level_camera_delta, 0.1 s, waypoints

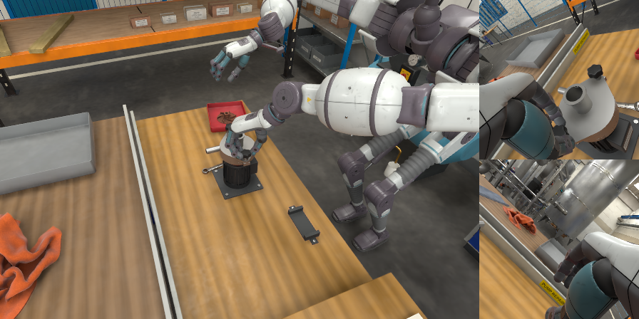R -48 571 1078, -44 89 -9, -75 -42 -51, 43, tips 21 26 153, 30 89 155, 6 90 155. L 31 627 709, -1 100 -1, 97 1 -24, 15, tips 31 -41 152, 29 -79 154, 5 -74 153. Base. Camera 1528, 1 68 73, 100 -2 0

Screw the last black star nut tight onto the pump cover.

R500500500500500500501t500500500i500501500m500501500 L499500502501516499486t481474489i500522492m502507497 B501500499
